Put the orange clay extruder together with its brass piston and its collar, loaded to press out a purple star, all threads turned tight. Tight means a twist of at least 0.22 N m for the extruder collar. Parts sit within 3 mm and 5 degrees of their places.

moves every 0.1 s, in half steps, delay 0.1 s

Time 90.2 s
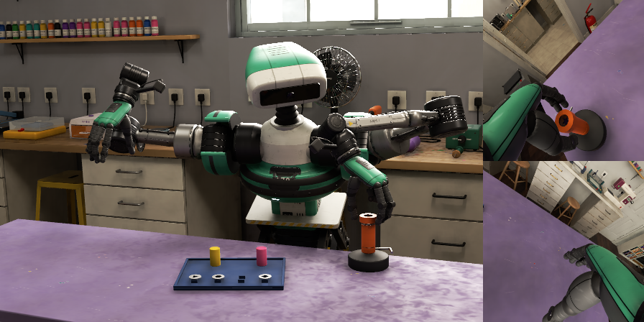C511 R416587721501600499445500416096t515488623i521606624m504606625r487607622l472604602e404589807 L568617659499600500415500553049t516486625i524421626m506421625r490460566l478461560e624569710

L499500498502398499500e443460489
L500500497502404499500e451464496
L499500496502426499500e468474500
L498500497502452499500e487488502
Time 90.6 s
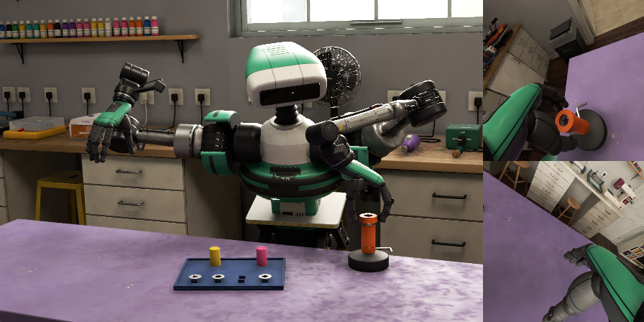C511 R416587721501600499445500416096t515488623i521606624m504606625r487607622l472604602e404589807 L568616659499600500401499483049t516486625i524421626m506421625r490460566l478461560e608559705

L499504498502476499500
hold
hold
hold
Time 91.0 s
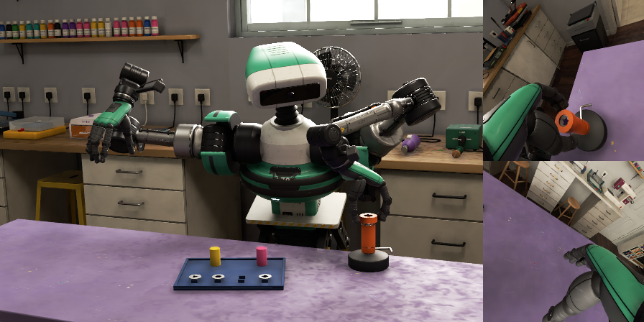C511 R416587721501600499445500416096t515488623i521606624m504606625r487607622l472604602e404589807 L569616659500600500405500468049t516486625i524421626m506421625r490460566l478461560e604558705

L496502498t499495500i500505500m500505500
hold
Lt500494500i500505500m500505500
Lt500495500i500506500m500505500
Lt500495500i500506500m500505500
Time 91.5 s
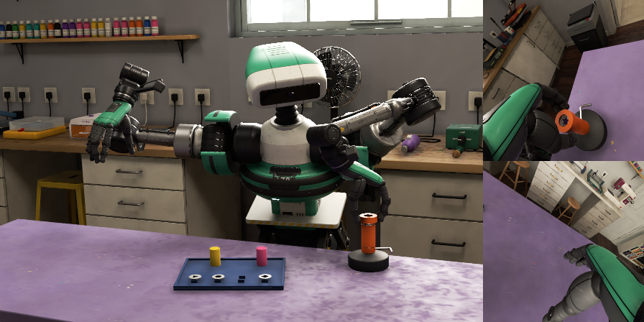C511 R416587721501600499445500416096t515488623i521606624m504606625r487607622l472604602e404589807 L568617659500600500405500468039t515481625i524426626m506426625r490460566l478461560e604558705

Lt500495500i500506500m500499500
Lt500497499i499502499m500501499
L496502498t501490498i499504499m500505499r500500499l501500499
Lt501487497i499506498m500508498r500500497l501500497
Lm500507498
L496502498500508500500i499507498m500507498r500500497
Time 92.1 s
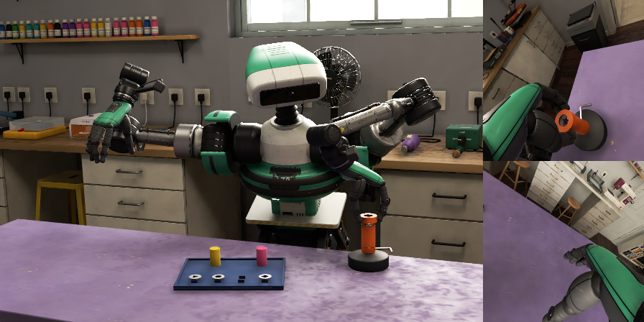C511 R416587721501600499445500416096t515488623i521606624m504606625r487607622l472604602e404589807 L569617659500600500405500468034t515477625i524429625m506428625r490460565l479461558e604558705

L496502498500524500500i499507499r500500497l501500498
L496500498500550500500l501500498
L496500498500584500500r500500497l500500498e559492532
L494502499500604500500t500488497r500500497l500500498
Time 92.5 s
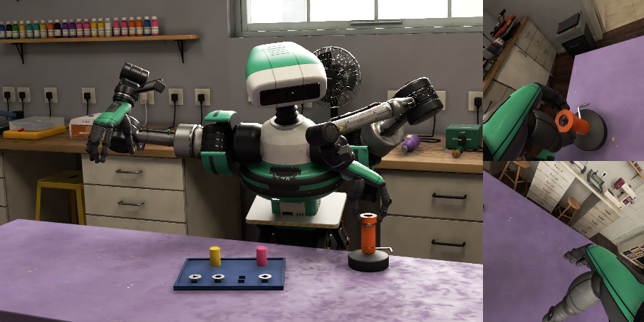C511 R416587721501600499445500416096t515488623i521606624m504606625r487607622l472604602e404589807 L569617659500600501401500487033t515477624i524430625m506428625r490460561l479461555e606558706

L494502502498610501500t500487497l500500498e598532539
L493502500498610501500t500485496i499508498m500508498r500499498l500499498e613568536
L494502499500610500500t500484496i499509497m500509497l500499498e616590540
L496500501500610500500t501483496i499510498
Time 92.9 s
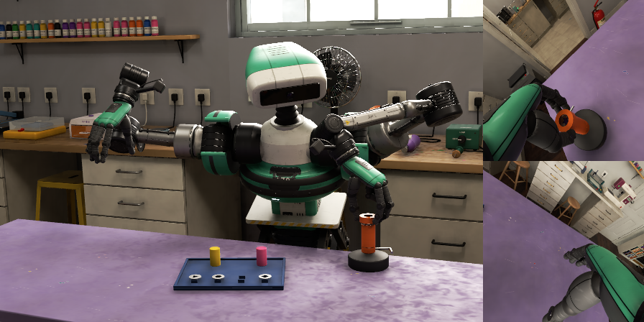C511 R417587721501600499445500416096t515488623i521606624m504606625r487607622l472604602e404589807 L568617659500600500422500562033t515477624i524430626m506428625r491460558l479460553e622563712

L497500502498610501500i499509498r499499499l500499499
L497500502498610501500
L496500501498610501500
L497500500498610501500t502483496r500499499l500499499
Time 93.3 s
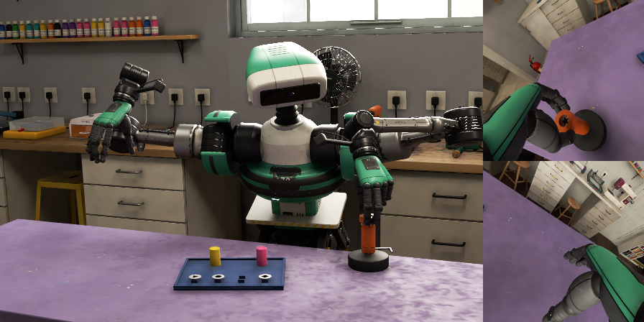C511 R417587721501600499445500416096t515488623i521606624m504606625r487607622l472604602e404589807 L568617660500600500493500600032t514477624i524430625m506428625r490459557l478459551e640579723

L497502500498608501500
L499502498500606500500
L499502498500604500500
L499502498500606500500
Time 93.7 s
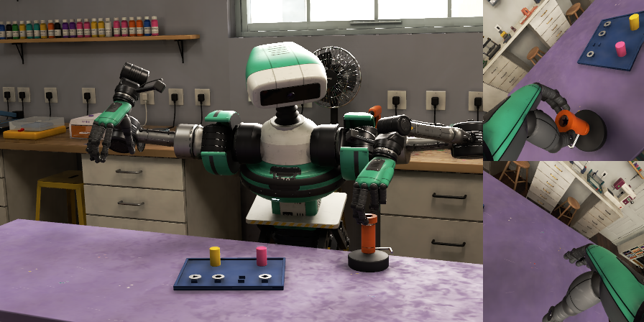C511 R417587721501600499445500416096t515488623i521606624m504606625r487607622l472604602e404589807 L569617660501600500568499573032t515477624i524431625m506428625r490458556l478458551e646587729

L500502497500608500500e479480473
L499502496500610500500
L499502496500612500500
L499502496500600500500
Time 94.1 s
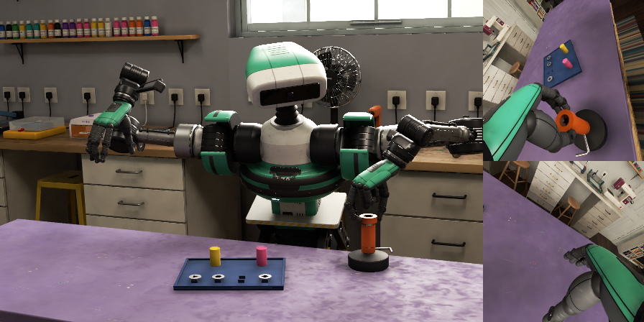C511 R416587721501600499445500416096t515488623i521606624m504606625r487607622l472604602e404589807 L569617660500600500600500502033t516477624i524430625m507429625r490458556l478458551e641583722

L498502497500572500500
L498502497502544499500
L499502498502520499500
Lt498483496r500499500
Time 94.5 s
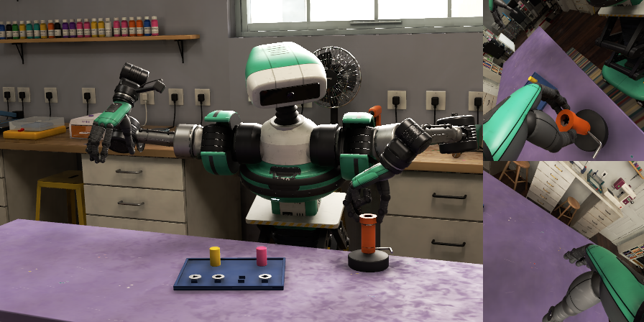C511 R416587721501600499445500416096t515488623i521606624m504606625r487607622l472604602e404589807 L569617660499600500586501448032t517477624i524430625m507429625r490458556l478458551e631580712

hold
Lt497487497i499507498m500506498
L498502497500502497500t499493498i499504499m500503499
L498502497500506497500t500499500i500501500m500501500
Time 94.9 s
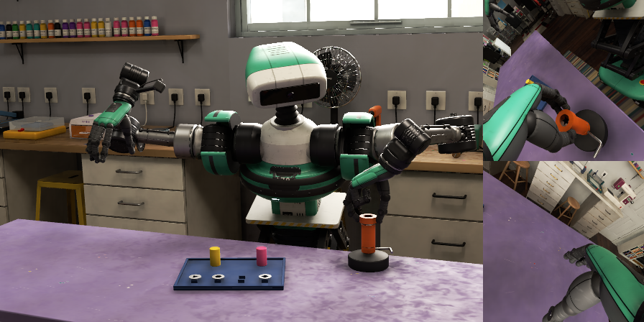C511 R416587721501600499445500416096t515488623i521606624m504606625r487607622l472604602e404589807 L569617660499600500584501446033t516477624i524430625m507429625r490457556l478458551e631580711

L498502497500500500500t501501500i500499500m500499500
L496502498500484500500t500501500i500499500m500499500
L497502500500458500500t500502500i500498500m500498500e538506537
L497502500500428500500t500502500i500498500m500498500
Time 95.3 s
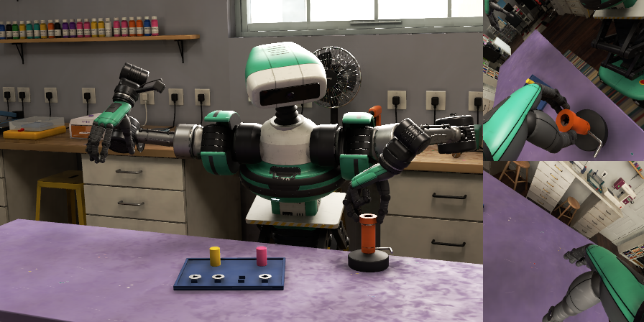C511 R416587721501600499445500416096t515488623i521606624m504606625r487607622l472604602e404589807 L569617660499600500586500449036t517479625i525428626m507427625r490457556l478458551e631580711

L497502500500408500500t500507500i500492500m500493500r500502502l500501502
L496502501500402500500t499506500i499493500m500495500r500503504l500501503
L496500501500400500500t499504500i499496500r500502506l501502506
L496500501500400500500l500501504
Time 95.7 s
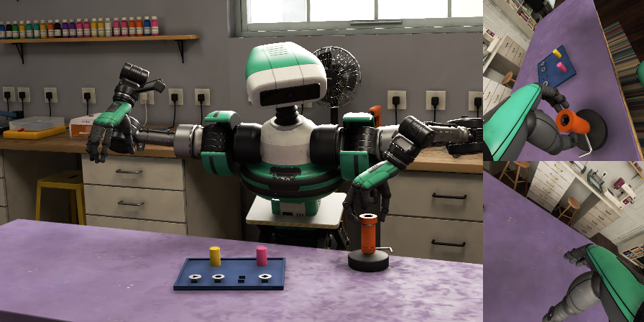C511 R417587721501600499445500416096t515488623i521606624m504606625r487607622l472604602e404589806 L569617660500600500600500509048t516484625i524422626m507421625r490459558l478459552e642584722

L494500499500400500500r500500503
L493502500500400500500r500500502l500500502
L494502499500400500500r500500502e507502517
L495502496500400500500r500500502
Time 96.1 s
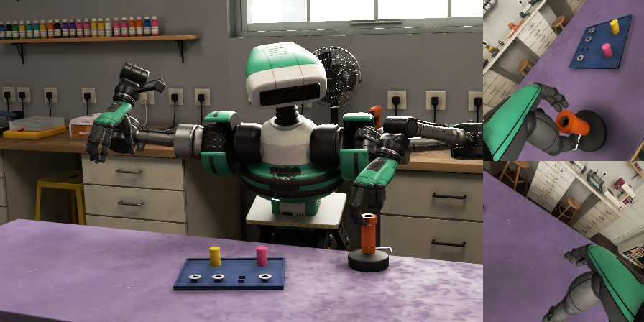C511 R416587721501600499445500416096t515488623i521606624m504606625r487607622l472604602e404589806 L569617660500600500566500575049t516485625i524421626m507421625r490460563l478460556e646588729

L495500496499400498500r500500502l500500501
L496504498500398497500r500500502l500500501e470458467
L497502495502398499500
L497502495503398498500l501501501
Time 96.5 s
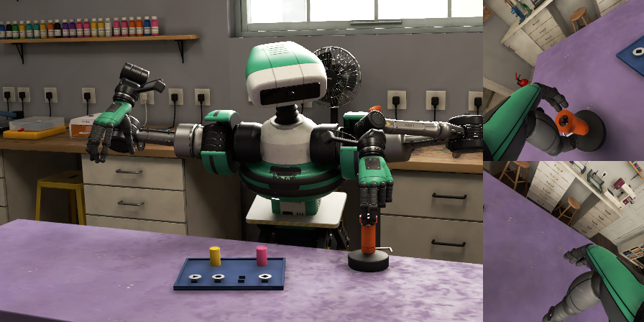C511 R417587721501600499445500416096t515488623i521606624m504606625r487607622l472604602e404589807 L568617660499600500497500600049t516485625i524421626m507421625r490460565l478460558e641580723

L498504497502398496500l501501501e438452453
L498502497502398496500
L499502496502398496500
L499502496503398498500e438468470
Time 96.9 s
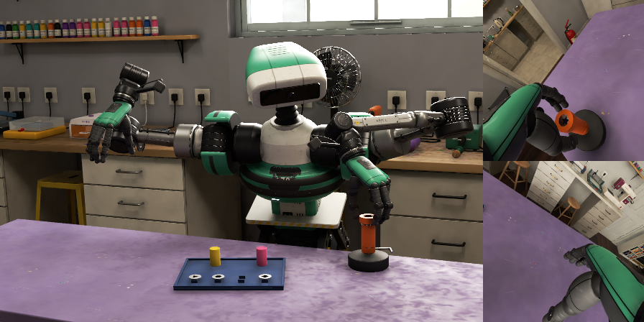C511 R416587721501600499445500416096t515488623i521606624m504606625r487607622l472604602e404589806 L568617659499600499429500570049t516485625i524421626m507421625r490460566l479461559e626569712

L500502497503398498500e440462481
L499500498503398498500e444460490
L498502497503410498500e453468496
L498502497502434499500e472476502
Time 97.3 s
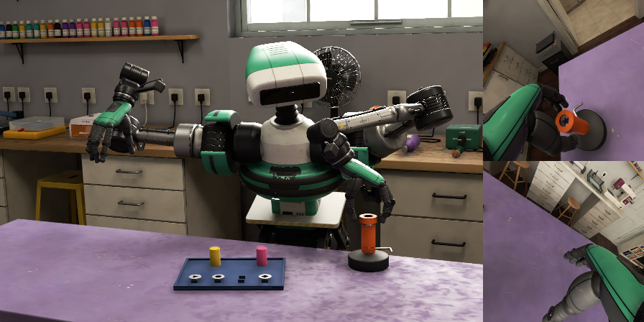C511 R416587721501600499445500416096t515488623i521606624m504606625r487607622l472604602e404589807 L568617659499600500400499501049t516485625i524421626m507421625r490460566l479461559e610561705

L498502497500460500500
L499500498500482500500
hold
hold
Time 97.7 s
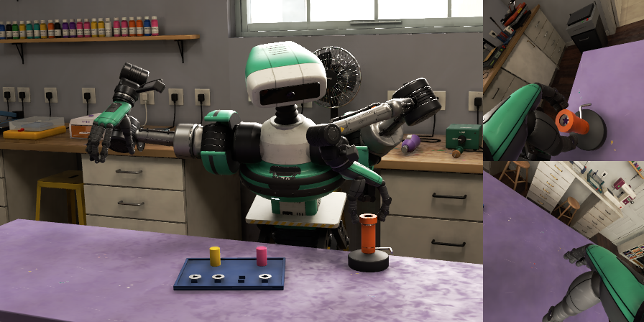C511 R416587721501600499445500416096t515488623i521606624m504606625r487607622l472604602e404589807 L568617659500600500406500467049t516485625i524421626m507421625r490460566l479461559e604558705

hold
Lt499495500i500505500m500504500
Lm500505500
Lt500495500i500506500m500505500
Lt500495500i500506500m500505500
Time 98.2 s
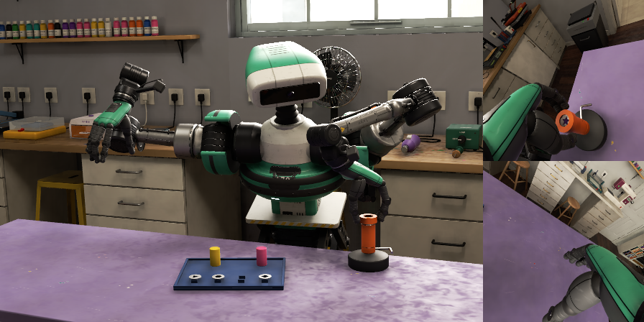C511 R416587721501600499445500416096t515488623i521606624m504606625r487607622l472604602e404589807 L569617659500600500405500467041t515481625i524425626m507425625r490460566l479461559e604558705

Lt500496500i500506500m500505500
Lt500496500i500506500m500505500
Lt500498499i500502499m500501499
Lt501491498i499505499m499503499r500500498l500500499
Lt501484497i499507498m499506498r500500497l500500497
Lt501482496i499509498m500508498l501500497
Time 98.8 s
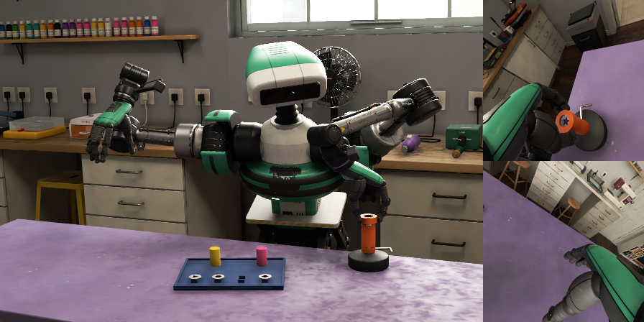C511 R416587721501600499445500416096t515488623i521606624m504606625r487607622l472604602e404589807 L569617659500600500405500467034t515478624i524430626m506428625r490460565l479461559e604558705

L496502498500506500500i499510497m500509497r500500497
L496502498500520500500t501483496i499511497m500510497r500500497l501499498
L496502498500542500500l500500498e533492519
L494502499500572500500r500500497l500500498
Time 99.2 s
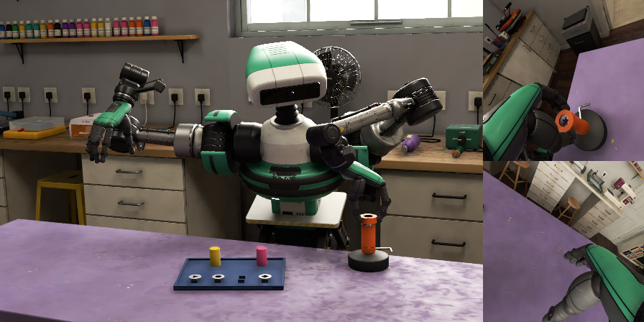C511 R416587721501600499445500416096t515488623i521606624m504606625r487607622l472604602e404589807 L569617659500600500403500478032t515477624i524431625m506428625r490460562l479460556e605558705

L494502499500592500500i498510498r500500497l500500498
L494502502500600500500
L494502502500600500500r500499498l500499498e597544534
L494502502498600501500e606568536
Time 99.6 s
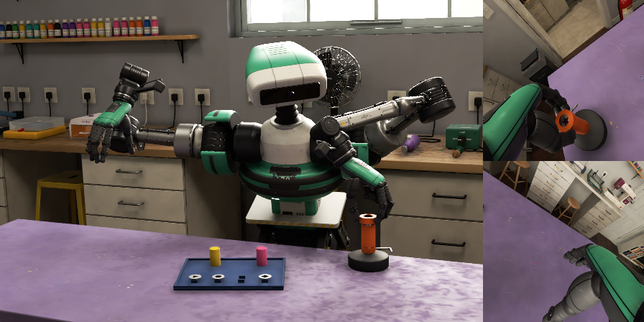C511 R416587721501600499445500416096t515488623i521606624m504606625r487607622l472604602e404589807 L568617659500600501410500544033t516477624i524430626m506428625r491460559l479460553e615558710

L494502502498600501500e606582543
L494500502498600501500t500483496r499499499l500499499e599588550
L496500501500600500500
L497500502498600501500
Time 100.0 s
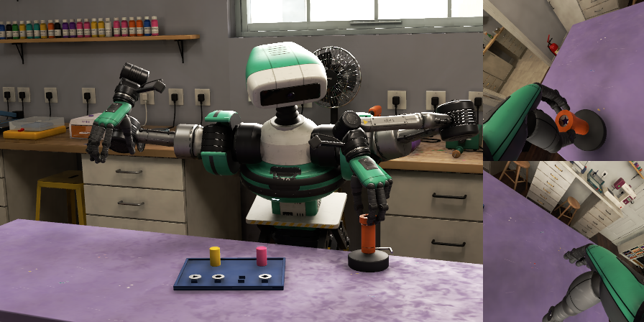C511 R417587720501600499445500416096t515488623i521606624m504606625r487607622l472604602e404589807 L568617659500600501464499593032t515477624i524430626m506428625r490459557l478459552e633572716

L497502502498600501500r500499499l500499499
L498502501498600501500
L500500500498600501500
L499500498501598502500
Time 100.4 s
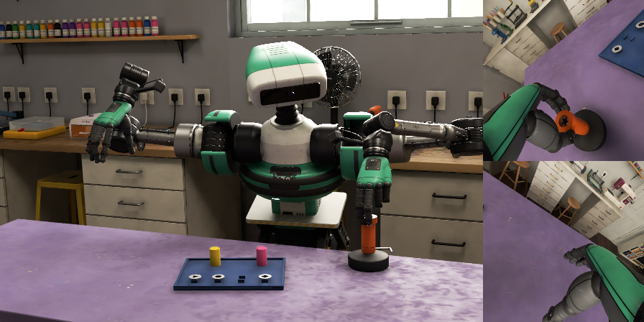C511 R417587721501600499445500416096t515488623i521606624m504606625r487607622l472604602e404589807 L568617660501600500538500593032t515477624i524431626m506428625r490458556l478458551e644584727

L499502498501598502500
L500502497500600503500
L500502497501600502500
L499502496501600502500e478482472
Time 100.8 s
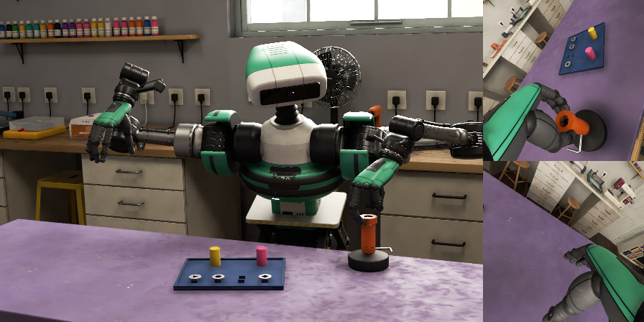C511 R416587721501600499445500416096t515488623i521606624m504606625r487607622l472604602e404589807 L569617660501600499591500542032t515477624i524431626m506429625r490458556l478458551e645587728

L501502494501600502500
L501502494500600500500
L499502496502590499500e455480453
L499502496503566500500
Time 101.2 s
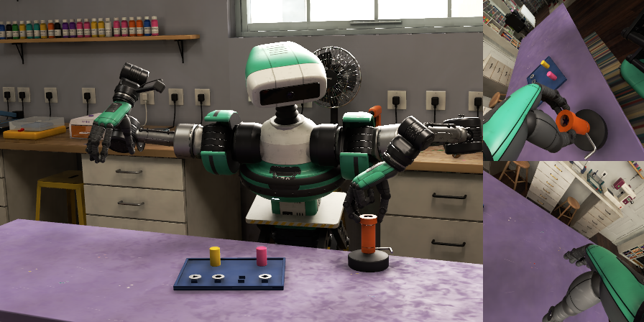C511 R416587721501600499445500416096t515488623i521606624m504606625r487607622l472604602e404589807 L569617660500600499595500469033t516477624i524430626m506429625r490458556l478458551e637582717

L498502497502540499500
L498502497502518499500
L498502497502506499500
Lt498483496m500508498r500499499
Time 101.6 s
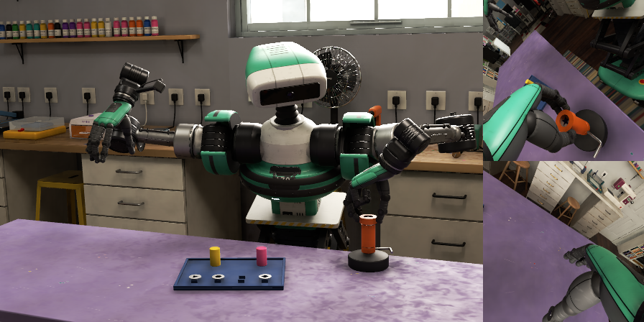C511 R416587721501600499445500416096t515488623i521606624m504606625r487607622l472604602e404589807 L569617660499600499584500446033t516477624i524430626m506429625r490458556l478458551e631580711

hold
Lt499489498i499506499m500505499r500499500
L498502497502504499500t500498500i500501500m500501500r500501500
L498502497502500499500t501501500i500499500m500499500
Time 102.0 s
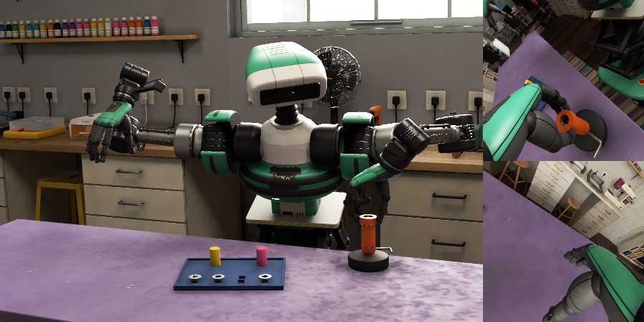C511 R417587721501600499445500416096t515488623i521606624m504606625r487607622l472604602e404589807 L569617660499600500584500445033t516477625i524430626m506428626r490457556l478458551e631580711

L498502497502484499500t500501500i500499500r500501500
L498502497500458500500t500502500i500498500m500498500
L497502500500428500500t500502500i500498500m500498500
L497502500500408500500t500507499i499492499m500493499r500500503l500501502e563524568
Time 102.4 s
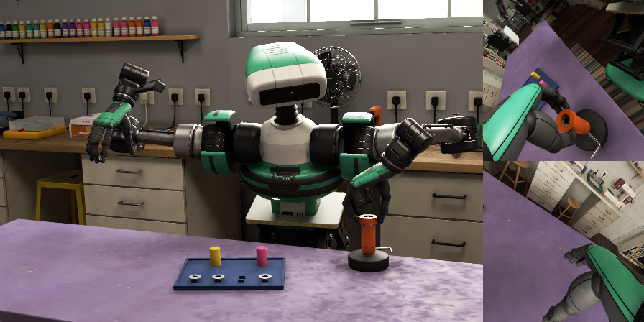C511 R416587721501600499445500416096t515488623i521606624m504606625r487607622l472604602e404589807 L569617660500600500593500464038t516480625i524427626m506426626r490458556l478458551e633581713

L496502501500400500500m500494499r500501504l500501503
L494502502500400500500t499504500i500495500m500497500r500501507l501502506
L494502502500400500500i500499500r500501506l500501504
L494500499500400500500
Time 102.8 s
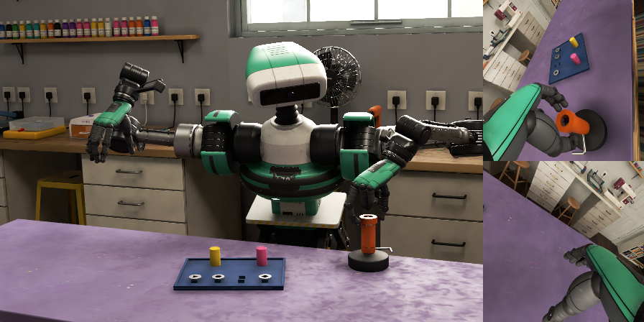C511 R416587721501600499445500416096t515488623i521606624m504606625r487607622l472604602e404589807 L569617660501600500593499536050t516486624i524420625m506421625r490460561l478460555e644585725

L494500499500400500500i500501500l500500502
L494502499500400500500r500500502
L493502497500398500500e496486501
L495502496499398498500l500500501
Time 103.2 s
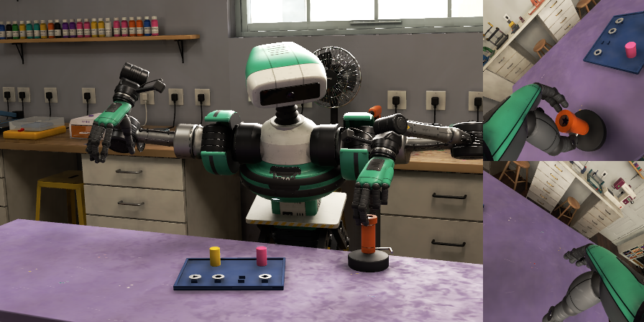C511 R416587721501600499445500416096t515488623i521606624m504606625r487607622l472604602e404589807 L569617660499600501543500590049t515486625i524421626m506422625r490460565l478460558e646587729

L495500496500400497500
L495504496502400499500
L497504495503398498500l501501501e445448453
L499504496502398496500
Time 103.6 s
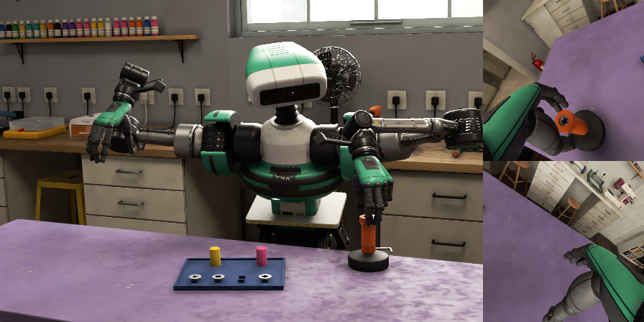C511 R416587721501600499445500416096t515488623i521606624m504606625r487607622l472604602e404589807 L568617660498600500469500595049t515486625i524421626m506422625r490460566l478460558e638578720

L499500496502398496500
L499502496503398498500e436470462
L498504497503398498500e436464472
L499504498502398496500e439464479
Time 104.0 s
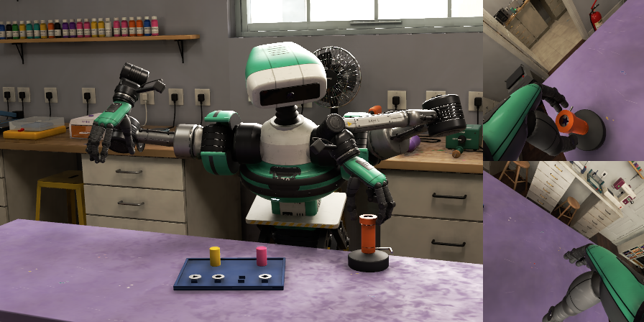C511 R416587721501600499445500416096t515488623i521606624m504606625r487607622l472604602e404589807 L568617659499600500412499548049t515486625i524421626m506422625r490460566l479461559e623568709

L499500498503398498500e443462489
L499500498503408498500e453466496
L500502497502432499500e472476502
L499502496500460500500
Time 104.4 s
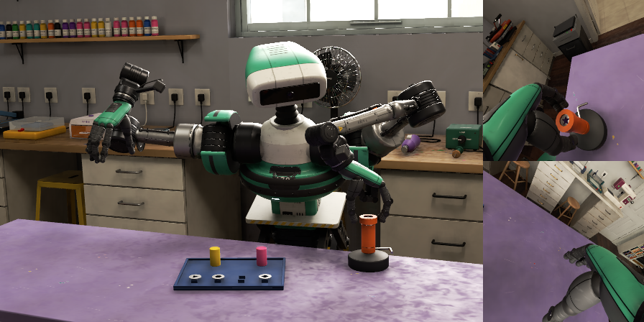C511 R416587721501600499445500416096t515488623i521606624m504606625r487607622l472604602e404589807 L568617659500600500402500479049t515486625i524421626m506422625r490460566l479461559e607559705

L498502497500482500500
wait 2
Lt500498500i500502500m500502500
Lt500495500i500505500m500505500
Li500505500m500505500
